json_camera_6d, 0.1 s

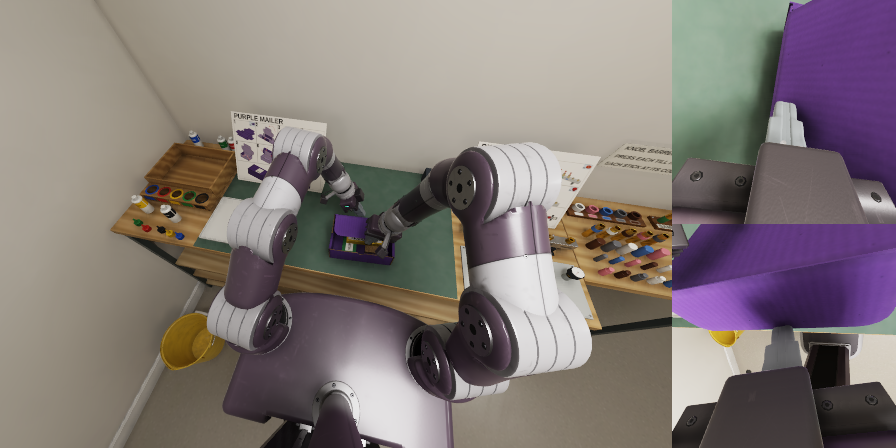R 108 50 737, -30 36 88, 94 29 20, 0. L 94 -42 861, 47 54 70, -14 83 -54, 0. Base. Camera 1683, 0 -53 -85
{"right": {"position": [0.108, 0.050, 0.737], "rotation": [0.178, -0.886, 0.427, 0.937, 0.285, 0.201], "gripper": 0.000}, "left": {"position": [0.094, -0.042, 0.861], "rotation": [0.874, -0.153, -0.461, -0.141, 0.829, -0.542], "gripper": 0.000}, "base": [0.000, 0.000, 0.000]}

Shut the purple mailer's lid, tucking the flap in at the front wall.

{"right": {"position": [0.107, 0.059, 0.750], "rotation": [0.180, -0.885, 0.430, 0.932, 0.293, 0.213], "gripper": 0.000}, "left": {"position": [0.094, -0.035, 0.861], "rotation": [0.873, -0.155, -0.463, -0.140, 0.828, -0.543], "gripper": 0.001}, "base": [0.000, 0.000, 0.000]}
